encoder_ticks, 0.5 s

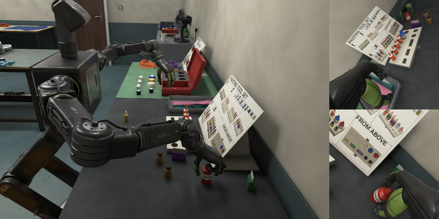R joints 90 58 -103 98 63 -48 45, 556 -278 50, -1 1 -100, 99 13 -1, 52, tips 15 13 124, 24 80 125, 7 81 125, -10 41 66, -21 39 60. L joints 58 83 -45 119 96 -66 -5, 411 309 174, 1 0 -100, -78 63 -1, 43, tips 15 -17 124, 23 -76 126, 7 -76 126, -10 -40 66, -21 -39 60. Torso joints 357. Base. Camera 377 -928 620, 3 90 -44, 100 -2 2
3073,2710,878,3166,2767,1503,2562,52,15,13,124,24,80,125,7,81,125,-10,41,66,-21,39,60,2706,2995,1541,3404,3137,1297,1996,43,15,-17,124,23,-76,126,7,-76,126,-10,-40,66,-21,-39,60,357,0,0,2048

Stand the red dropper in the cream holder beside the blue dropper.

3072,2713,879,3172,2763,1501,2567,33,15,28,122,24,71,125,6,72,124,-10,40,63,-21,39,58,2706,2995,1541,3404,3137,1297,1996,44,15,-17,124,23,-76,126,7,-76,126,-10,-40,66,-21,-39,60,357,0,0,2048
